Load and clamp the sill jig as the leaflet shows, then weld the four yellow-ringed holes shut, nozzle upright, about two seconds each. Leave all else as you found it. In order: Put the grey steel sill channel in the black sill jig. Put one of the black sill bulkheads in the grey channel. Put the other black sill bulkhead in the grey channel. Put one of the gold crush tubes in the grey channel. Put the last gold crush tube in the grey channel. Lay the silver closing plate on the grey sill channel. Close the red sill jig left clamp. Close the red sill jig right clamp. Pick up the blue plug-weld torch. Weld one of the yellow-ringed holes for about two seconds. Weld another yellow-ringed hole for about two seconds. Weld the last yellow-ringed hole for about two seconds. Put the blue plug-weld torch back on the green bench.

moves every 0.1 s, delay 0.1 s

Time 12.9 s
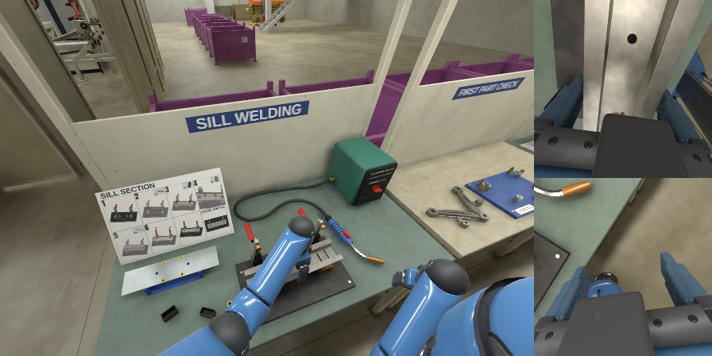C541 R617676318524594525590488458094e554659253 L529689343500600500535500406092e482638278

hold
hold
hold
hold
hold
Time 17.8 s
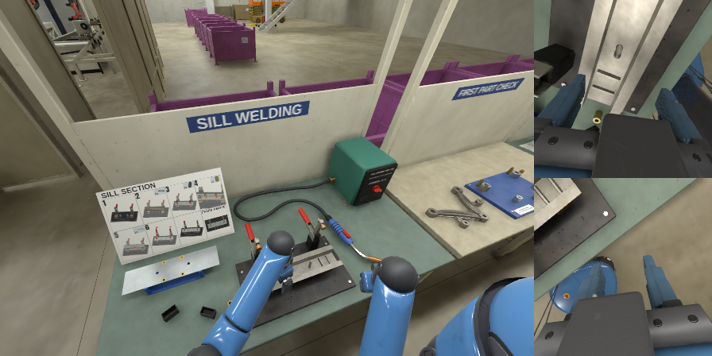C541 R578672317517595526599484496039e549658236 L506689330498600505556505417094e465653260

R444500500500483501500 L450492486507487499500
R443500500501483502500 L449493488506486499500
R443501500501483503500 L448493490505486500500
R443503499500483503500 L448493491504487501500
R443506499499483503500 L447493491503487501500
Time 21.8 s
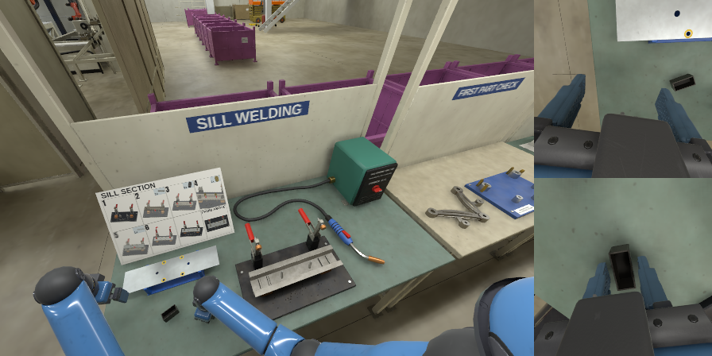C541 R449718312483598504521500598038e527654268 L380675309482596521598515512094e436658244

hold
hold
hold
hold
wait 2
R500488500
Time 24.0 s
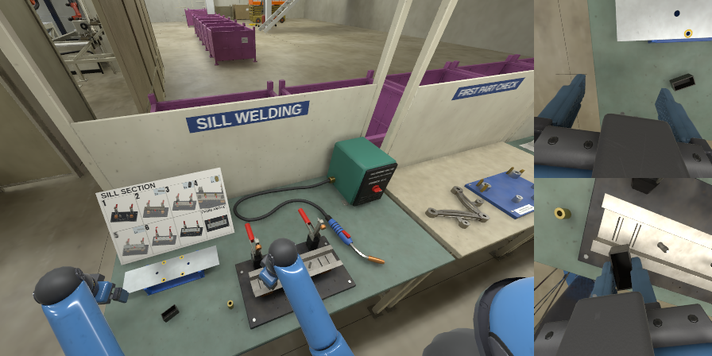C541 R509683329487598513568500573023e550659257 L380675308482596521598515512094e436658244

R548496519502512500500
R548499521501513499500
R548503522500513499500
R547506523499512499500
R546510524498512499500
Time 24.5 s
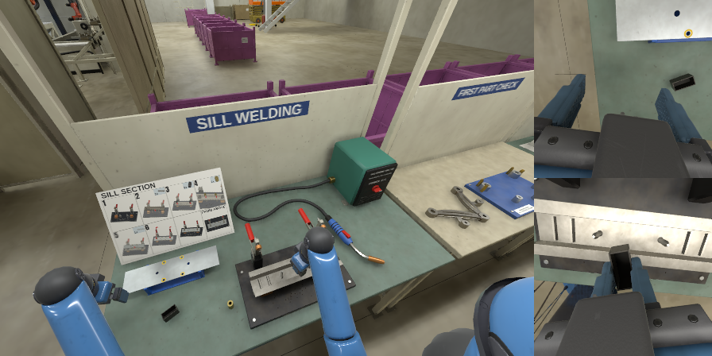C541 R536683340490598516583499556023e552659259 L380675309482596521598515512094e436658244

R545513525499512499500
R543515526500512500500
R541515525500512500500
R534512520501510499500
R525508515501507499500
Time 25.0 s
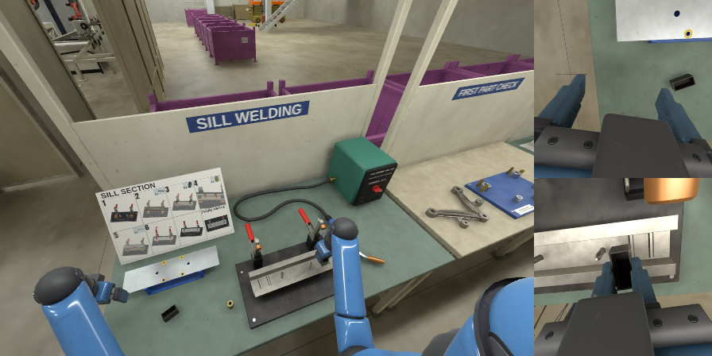C541 R559691353494598516594500535023e554658268 L380675308482596521598515512094e436658244

R513504508
R504501502500501500500
hold
hold
R500503501504500501500
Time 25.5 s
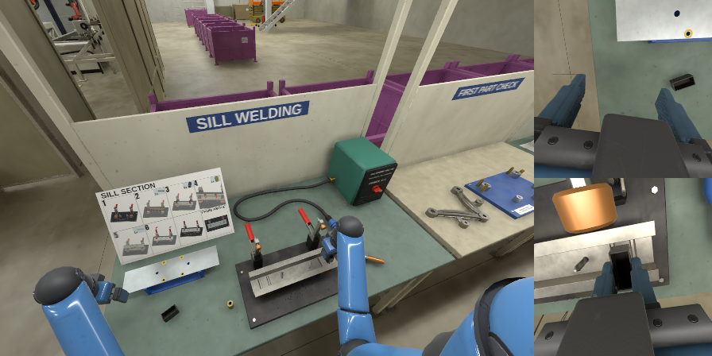C541 R561692355494598516594500534023e555658269 L380675309482596521598515512094e436658244

R500506502507500503500
R500505501506500502500
R500504499503500501500
R500502498
R501501498
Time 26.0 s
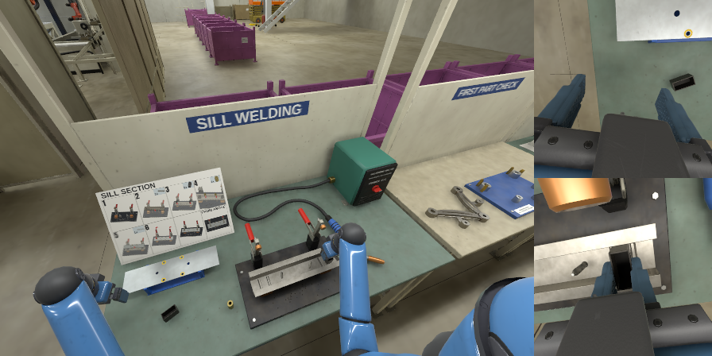C541 R561695355491597524594500534023e555659265 L380675309482596521598515512094e436658244

R501502498
R500504499498500499500
R500505500495500498500
R500506501494500498500
R500510501496500499500
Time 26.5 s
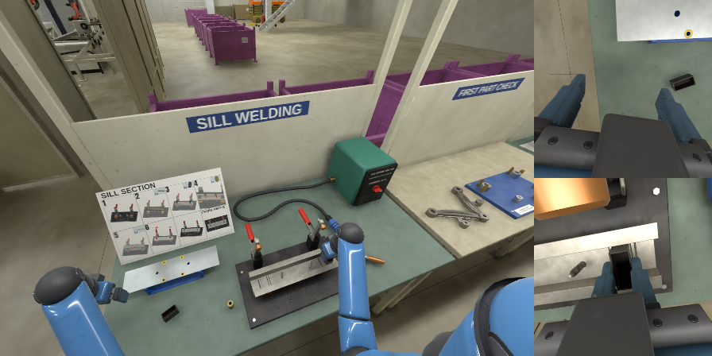C541 R561697355493598518594500534023e555658267 L380675308482596521598515512094e436658244

R499513501498500499500
R499512500
R500509500
R500505500
hold
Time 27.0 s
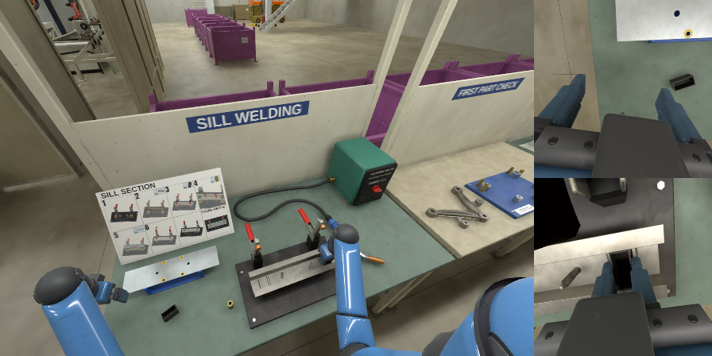C541 R561703356494598516594500534023e555658267 L380675309482596521598515512094e436658244

hold
R500501500500500500510
R500501500500500500509
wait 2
R500501500
hold
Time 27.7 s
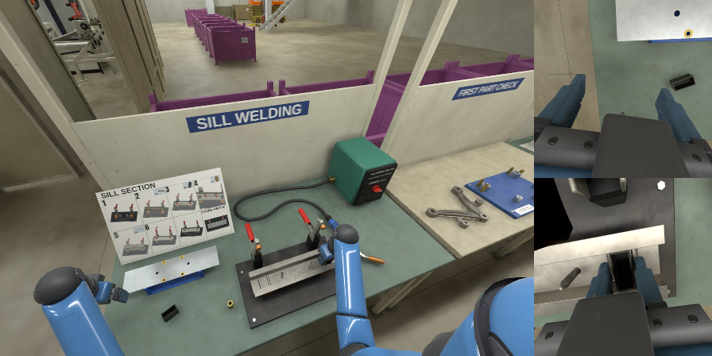C541 R561703355494598516594500534032e555658267 L380675308482596521598515512094e436658244

hold
hold
R502489499500501500500 L506506500499504499460
R504479498 L512512501498509499460
R513474497501503499500 L516517501497514498460
R522472494502506497500 L519520500497517498500
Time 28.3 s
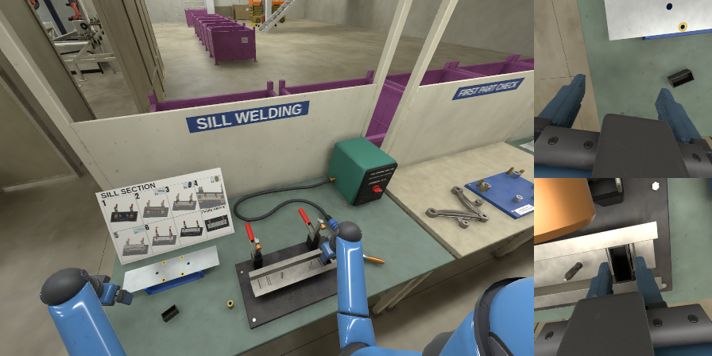C541 R565694354496598518595498530032e556658268 L385681309488597520599513496079e438658242

R530471492503508496500 L521521500497517498460
R534472490504509496500 L521521501497517498466
R535473490504510496500 L521521501497518497500
R533474490504509496500 L521521501498518497500
R526479492503507497500 L521522501498517497500
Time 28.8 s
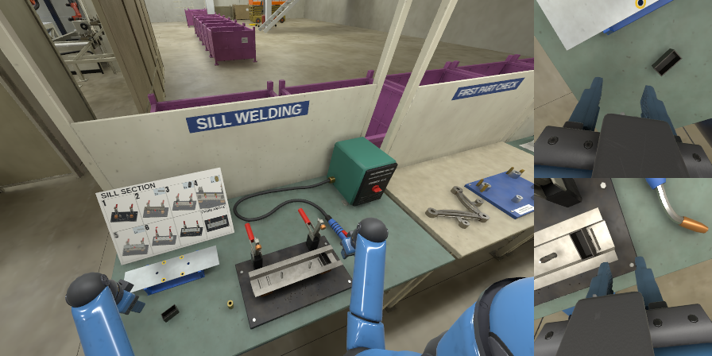C541 R582680350506597525598490514032e557658266 L396692310498598517594508466038e442659238

R518485495502505498500 L520521500498517497500
R510492498 L520520500499518497500
L520521501499518497500
L520521501499517497500
L519519501500516497500
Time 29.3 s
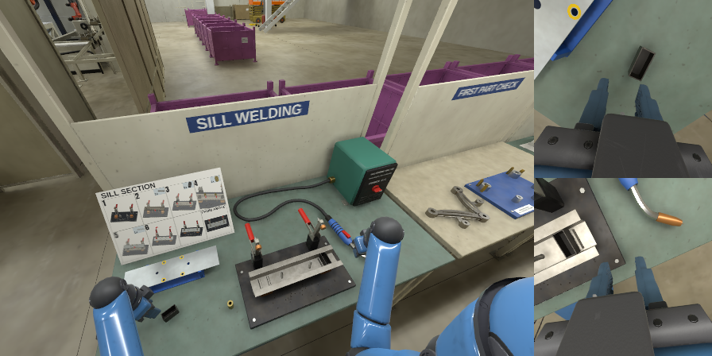C541 R587676348509596526599489510032e558658267 L407704310508599513577502436038e444659236

L516516500500514498500
L512512500500510498500
L506506500500505499500
hold
hold
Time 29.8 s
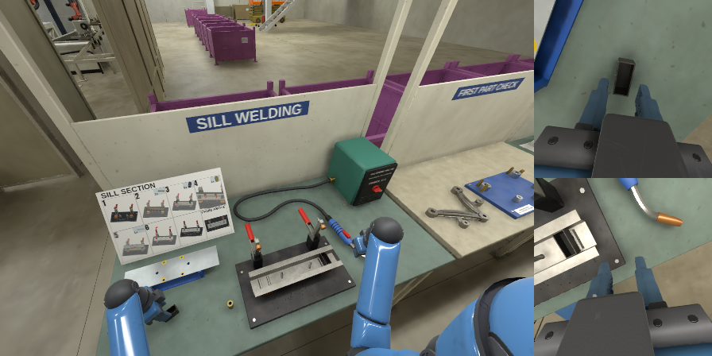C541 R587676348509596526599488510032e558658267 L413709310513599512566500425038e445659235

L500499500
hold
hold
L501499499
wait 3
L501509502500501499500
L502519503
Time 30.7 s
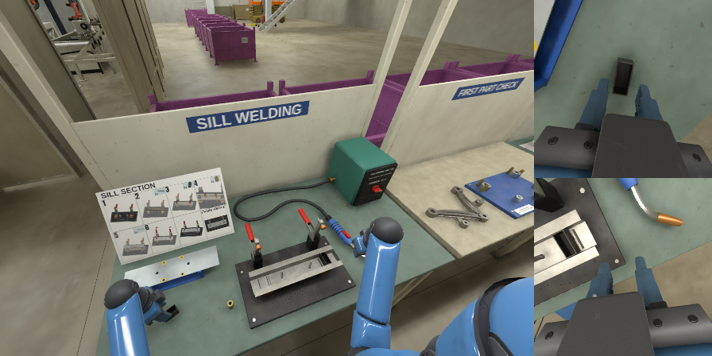C541 R587676348509596526599488510032e558658267 L413711310513598511566500425038e445659235

L502520503
L502517502
L502510501
hold
hold
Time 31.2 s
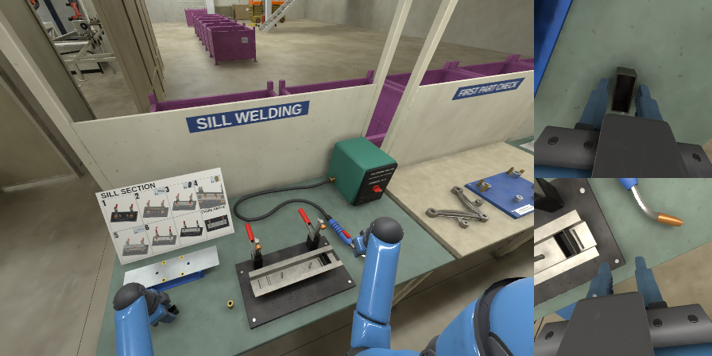C541 R587676348509596526599488510032e558658267 L414718311514598511566500424038e445659235

L500499500500500500474
hold
hold
hold
hold
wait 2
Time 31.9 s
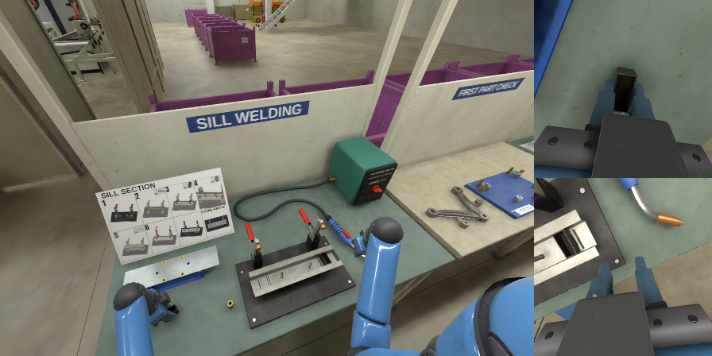C541 R587676348509596526599488510032e558658267 L414718311514598511566500424023e445659235

hold
L500486500
L502473500500499500500
L513470503500495500500
L527472507500489500500
L537474509499485500500
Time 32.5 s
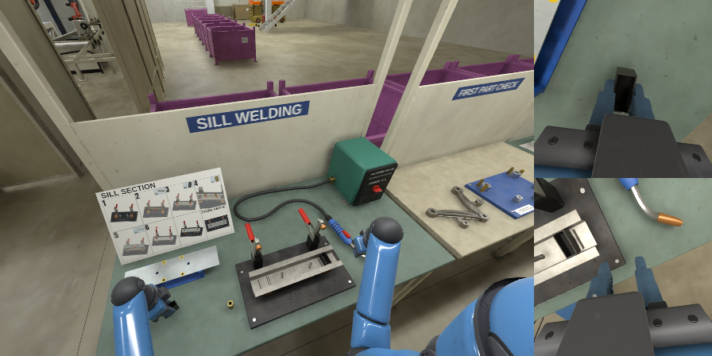C541 R587676348509596526599488510032e559658267 L420706313512598513572500431023e446660234

L543477511499483500500
L546479512499481500500
L546480512500481500500
L546480512500481499500
L546481512499481499500
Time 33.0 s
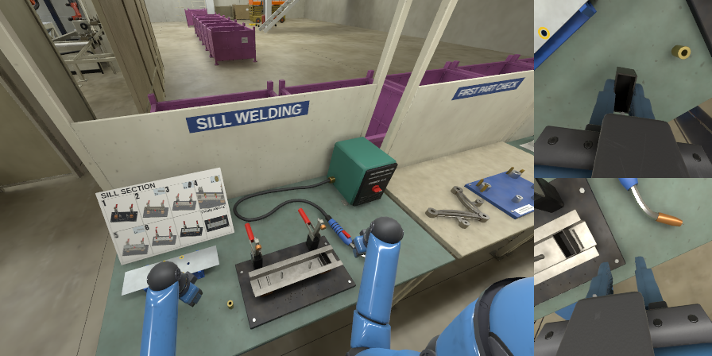C541 R587676348509596526599488510032e558658267 L444694319506599515591500460023e447660234

L547485512499481500500
L548488513500481500500
L549492513500481499500
L549495513501481499500
L549497512501482499500
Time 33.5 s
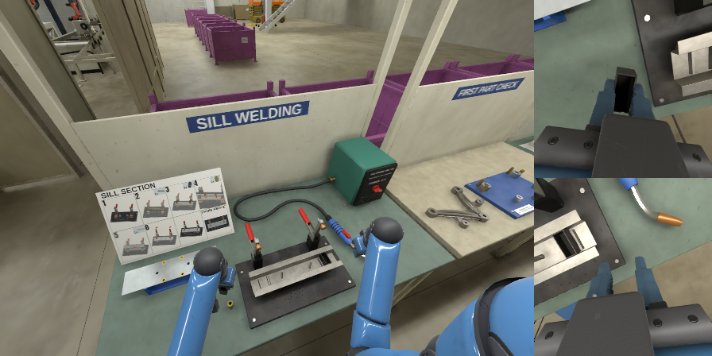C541 R587676348509596526599488510032e558658267 L471689326500599515600501495023e451658245

L549499512501482499500
L549503513501481499500
L547506512501482500500
L538507509501485500500
L527507507501489499500
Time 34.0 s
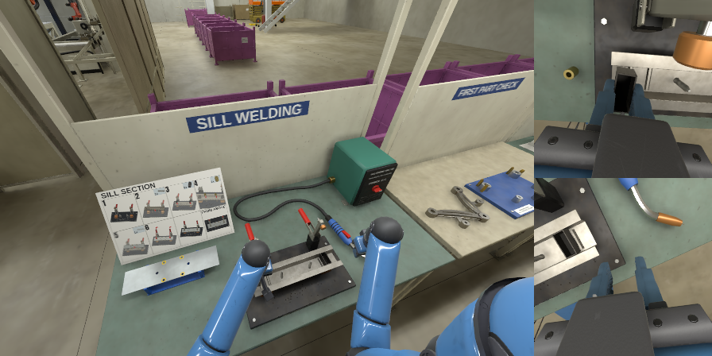C541 R587676348509596526599488510032e558658267 L496691333495599516596501529023e461655256

L514505504501494499500
hold
hold
hold
hold
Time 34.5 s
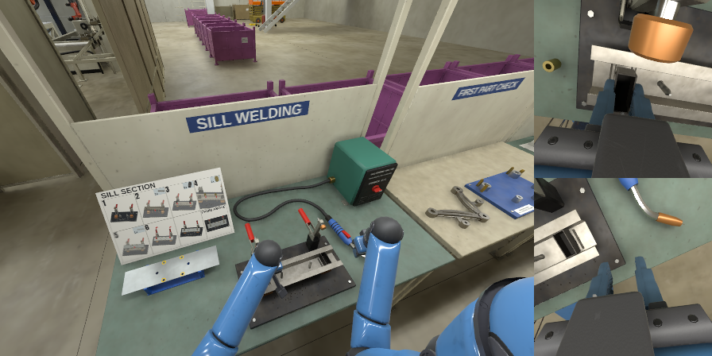C541 R587676348509596526599488510032e559658267 L500692334495598517594499534023e463654257

hold
L501502500504501501500
L500505500507501502500
L500505499506500502500
L500504499503500501500
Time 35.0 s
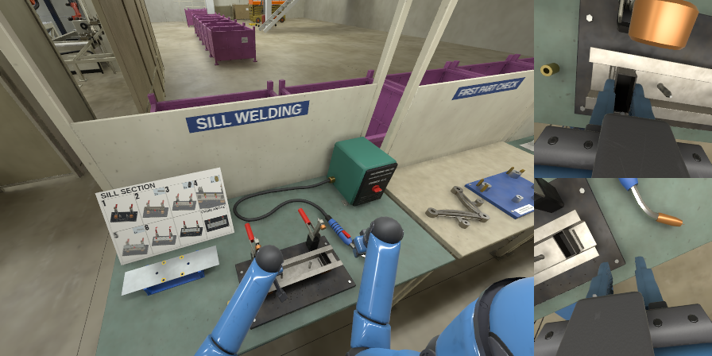C541 R587676348509596526599488510032e558658267 L500694334492597524594499533023e462655254

L501502498
L501501497
L500502499
L500504499498500499500
L500505500495500499500
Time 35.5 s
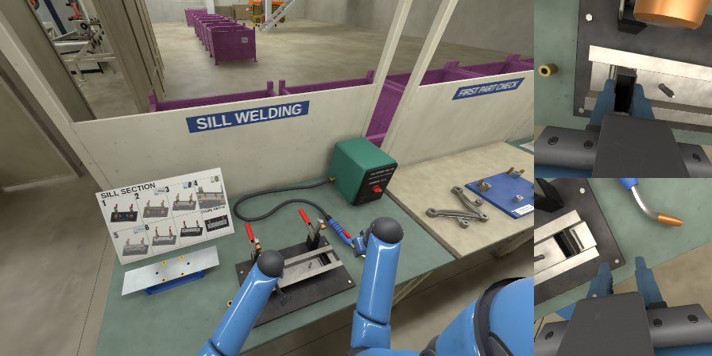C541 R587676348509596526599488510032e558658267 L500696333493597523594499533023e462656253

L499506501494500498500
L499510501495500498500
L500513501
L500512500
L500510500
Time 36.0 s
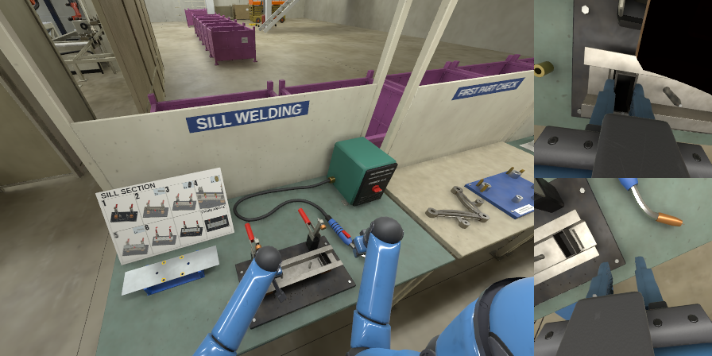C541 R587676348509596526599488510032e558658267 L500702334495598517594499533023e462655256

hold
L500501500
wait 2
L499501500500500500510
L499501500500500500509
hold
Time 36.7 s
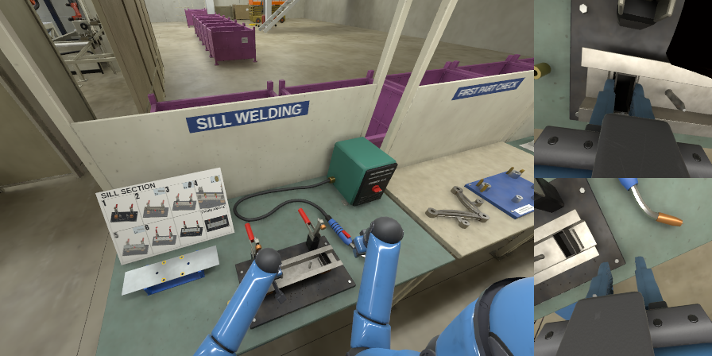C541 R587676348509596526599488510032e558658267 L500703334495598517594499533031e462655256

hold
hold
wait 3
R486500495500500500504 L498488499500499500500
R471501489500499501500 L492477498500498500500
R460502485500498501500 L477476495501494499500
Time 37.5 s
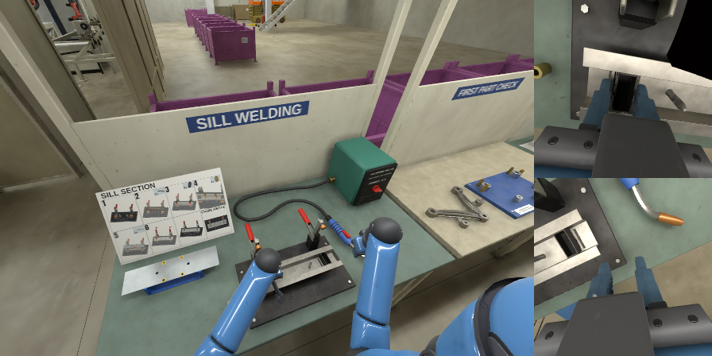C541 R580676346508596526599489510036e556659263 L498698333495598517594499534032e461655255

R453502483500497501500 L462479492501489499500
R449501481500497501500 L454481490501486499500
R449502481500497502500 L451483490502485499500
R450503482500497502500 L450483490502485499500
R451503482499497502500 L451483490502485499500
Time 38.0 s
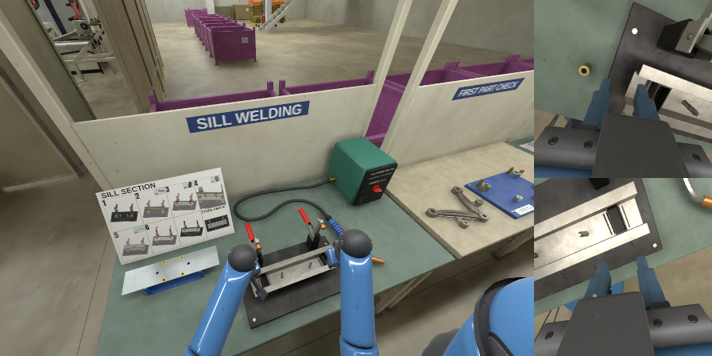C541 R556677337505596527598490515036e553660250 L477689329493598519584495554032e453658247

R451505483499497502500 L451483490502485500500
R451507483500497502500 L450484490503485500500
R450509483500497502500 L449484491504484499500
R450512484499497502500 L449486491504484499500
R451515485499497503500 L448489490504485499500
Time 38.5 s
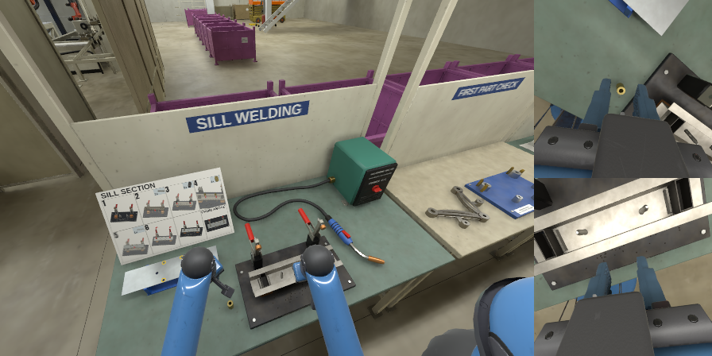C541 R526682326502597526598493521036e556659246 L446679323490597522563489577032e448659239

R451517486500497503500 L448491490504485500500
R452518486500497502500 L448494490503485500500
R452518486500497502500 L447497490501485499500
R451518486499496502500 L447499490500485499500
R451518486499496502500 L447500490500485499500
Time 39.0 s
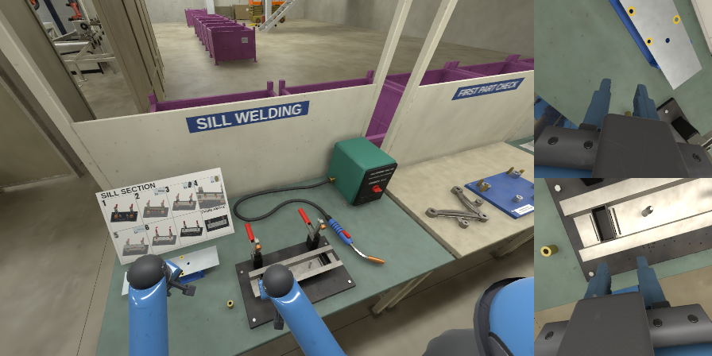C541 R500692318498597526596495527036e555660249 L418676317486596523538484591032e445659237

R451519488500497502500 L446500489501485498500
R452521490500497502500 L447500489501485498500
R454525496499497503500 L447500490501485499500
R458528502499497503500 L449500490502486499500
R468525506 L458500492502488500500
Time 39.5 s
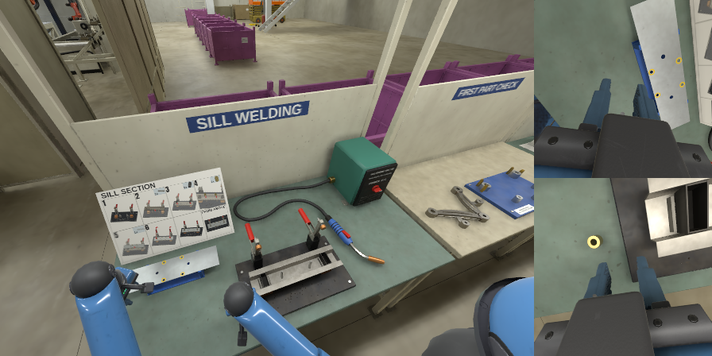C541 R475705314493597525595498532036e545659257 L389676310484596521511481597032e440659242

R478519508500498501500 L469500494502491500500
R489510506 L484499497
R497502502
R500499500500500501500 L500499500
hold
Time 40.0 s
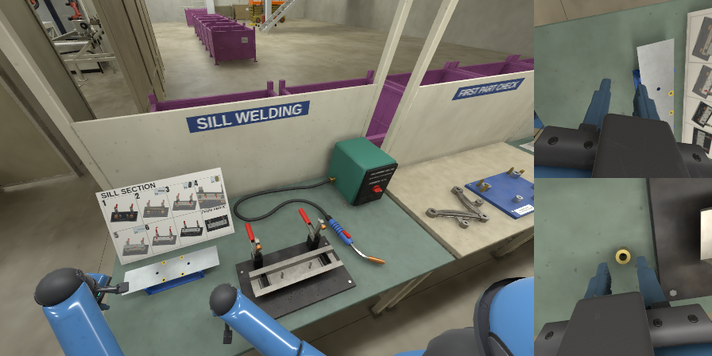C541 R469710316492597525594499533036e541658259 L381676308482596521503479598032e437658243

R500502501
R499510503
R499517505500500501500
R499519505
R499517504
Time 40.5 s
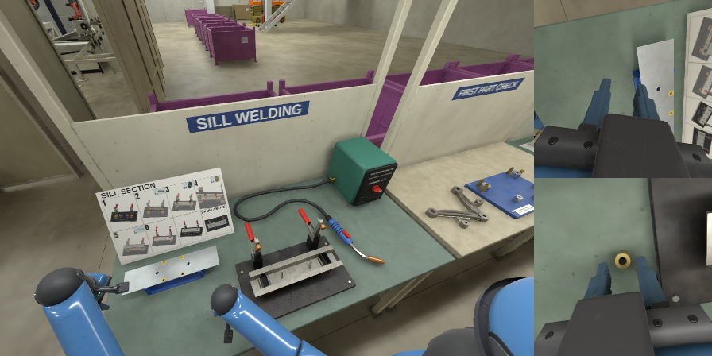C541 R468715318491596525594500533036e541658260 L381676309482596521503479598032e437658243

R500510502
hold
R500500500
R500500500500500500474
hold
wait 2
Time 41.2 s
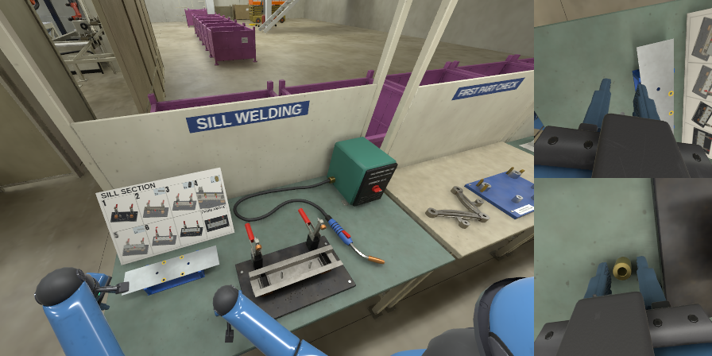C541 R468719319491596525594500533036e540658260 L381676309482596521503479598032e437658243

R500499500
hold
hold
hold
R500487500
R501474500
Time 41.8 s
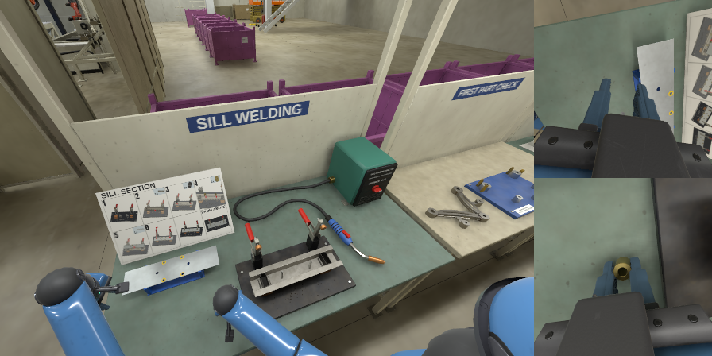C541 R468717319491596525594500533021e540658260 L381676308482596521503479598032e437658243

R508468503
R516466506
R525465509
R532466512
R536467514
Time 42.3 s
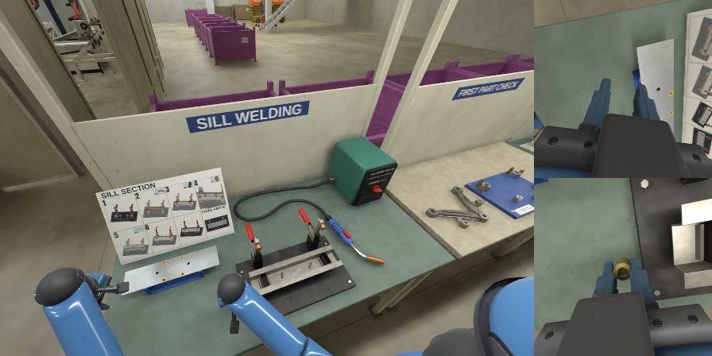C541 R478698323490596525594501534021e545659259 L381676309482596521503479598032e437658243

R538470515
R540475516
R544481517500500499500
R546488518
R547494519
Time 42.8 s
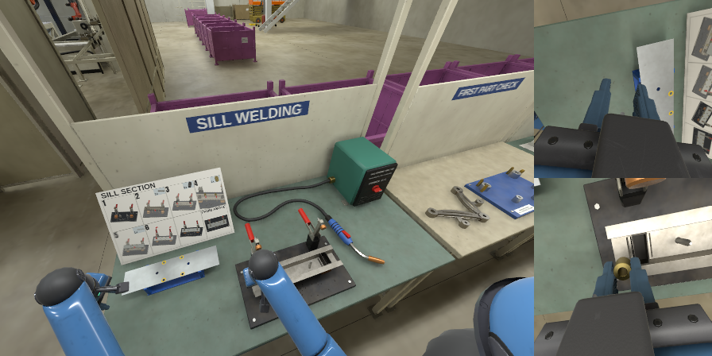C541 R499686331490596524594501534021e550659257 L381676309482596521503479598032e437658243

R548498519
R548501519
R547503519
R547504519
R548505519 L500500500
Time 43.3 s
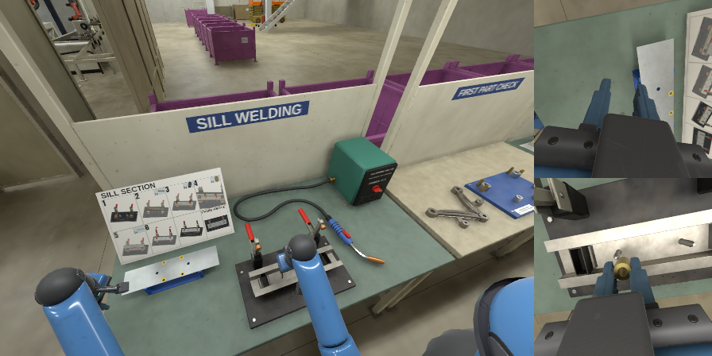C541 R525686341490597524594501534021e552659256 L380676309482596521503479598032e437658243

R546506518
R537506514
R526505510
R514502506
hold
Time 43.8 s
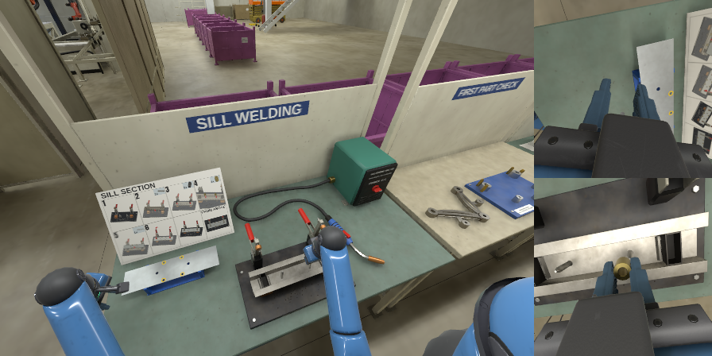C541 R544689349491597524594501534021e553659259 L380676309482596521503479598032e437658243

hold
R500500500
R501501500
R500506500501500500500
R499512500502500500500
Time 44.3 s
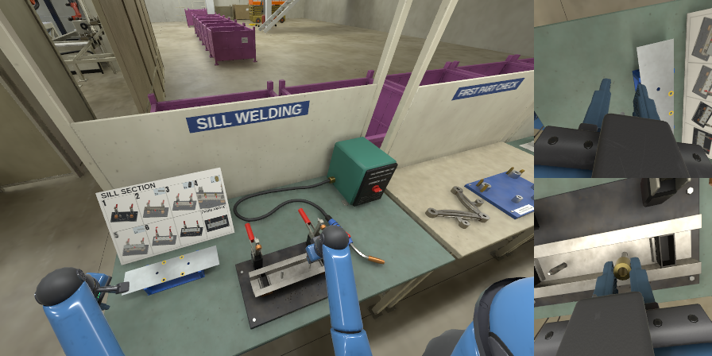C541 R545689349491596525594500534021e553659259 L381676309482596521503479598032e437658243

R499514500
R500515499
R500519499
R500523499
R500519499
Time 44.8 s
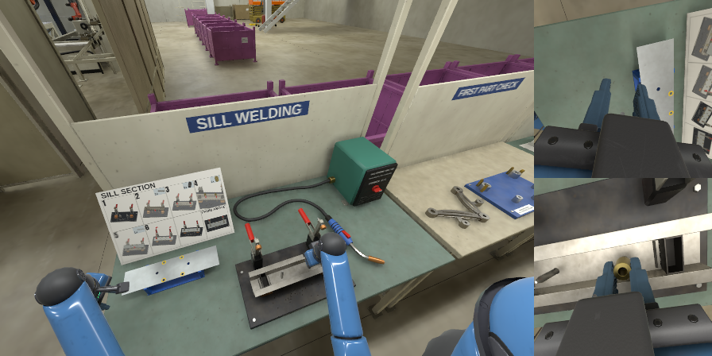C541 R544699349491596526594500534021e553659255 L381676309482596521503479598032e437658243

R500512499
R500505499
R500501499
hold
hold
R500500499500500500510
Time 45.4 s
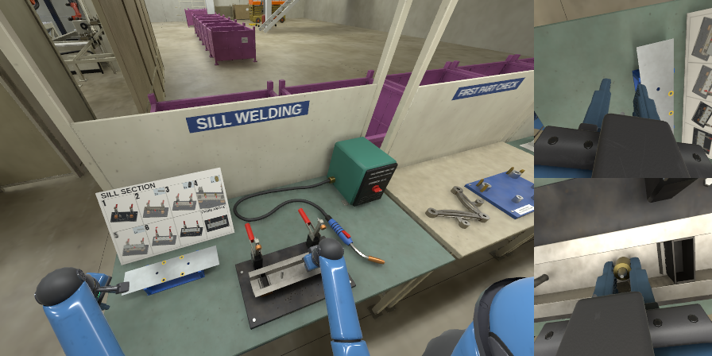C541 R544703349491596526594500534021e553659255 L381676308482596521503479598032e437658243

R500500499500500500509
hold
hold
hold
hold
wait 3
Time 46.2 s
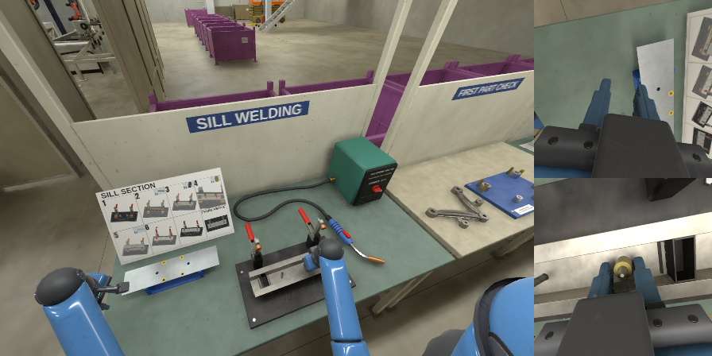C541 R544703349491596526594500534030e553659255 L381676309482596521503479598032e437658243

R499488498
R497476496500500500508
R491469488
R484467480501500501500
R479465474
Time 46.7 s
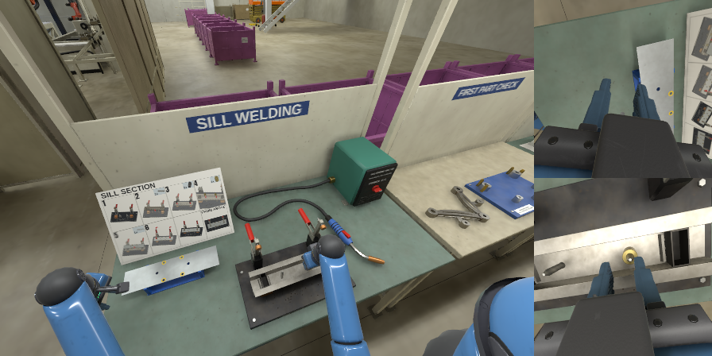C541 R541691344491596527594500533033e553660252 L380676308482596521503479598032e437658243

R475466472501500501500
R467472476502500501500
R459481482
R453492491501499501500
R450503500501499501500
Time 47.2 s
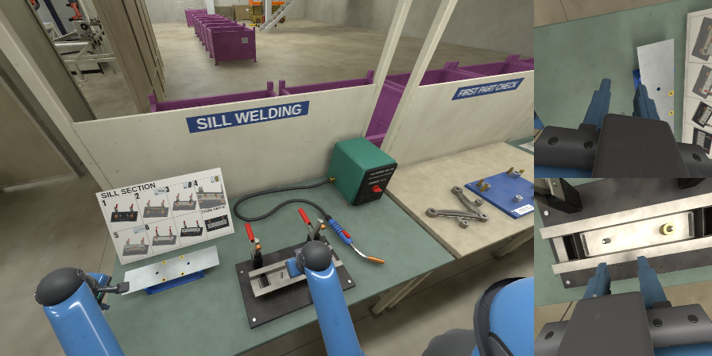C541 R521678333490595530594499534038e554660250 L380676309482596521503479598032e437658244

R449510505501500501500
R449513507502500501500
R449514507
R449513507501500502500
R450513507502500502500
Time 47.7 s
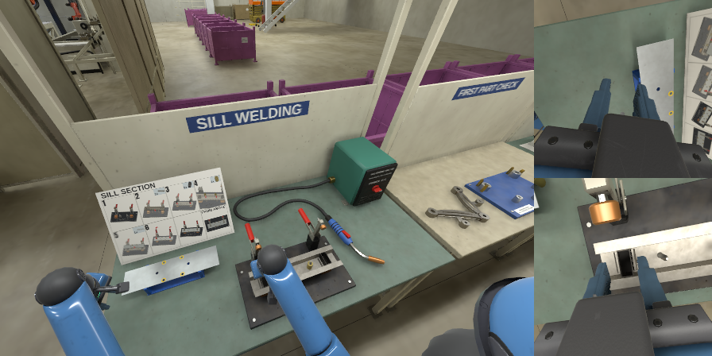C541 R493685336489594533594499533038e547659259 L381676309482596521503479598032e437658243

R450514509
R452515514502499501500
R455516521
R462517530502500501500
R469518537502500502500
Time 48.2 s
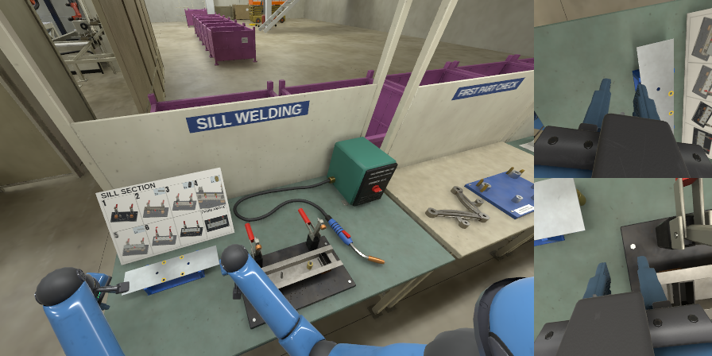C541 R469693346488593536594499533038e533655271 L381676309482596521503479598032e437658243

R476518542
R482517545502500501500
R486518539502500501500
R488520528
R488521514
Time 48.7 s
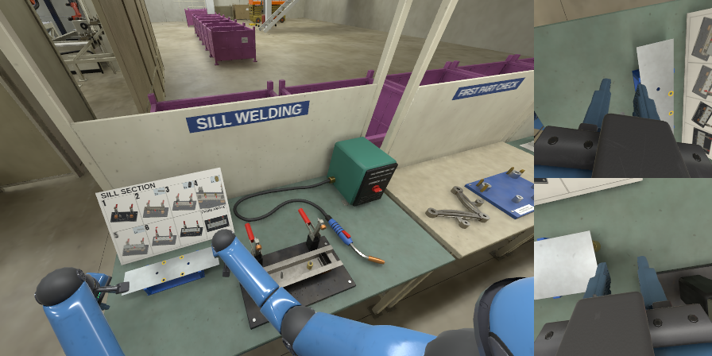C541 R458705367487592538594500533038e521646286 L381676308482596521503479598032e437658243

R487520501
R482512494
R477504491
R473500490
R473500491
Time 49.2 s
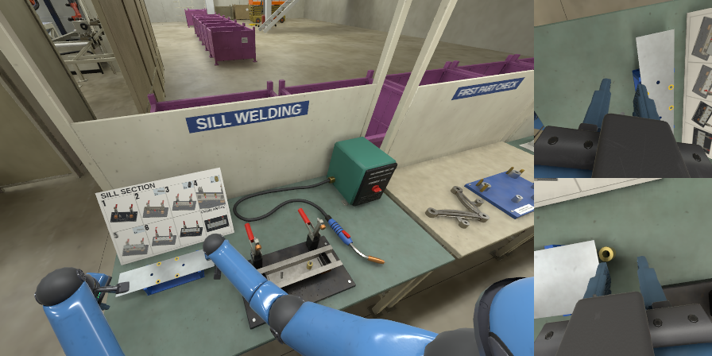C541 R448709364487592538594500533036e513642288 L380676309482596521503479598032e436658243

R474499491
R478499492
R487499495
hold
hold
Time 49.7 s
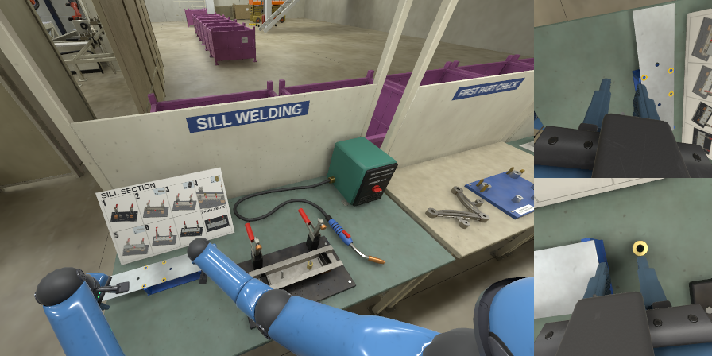C541 R439709361487592538594500533038e508638289 L381676309482596521503479598032e437658243

hold
hold
R500500500
R503494500 L505500505499502500504
R507484499500501500500 L515500513497506500500
R516477492500504501500 L525500522496511501500
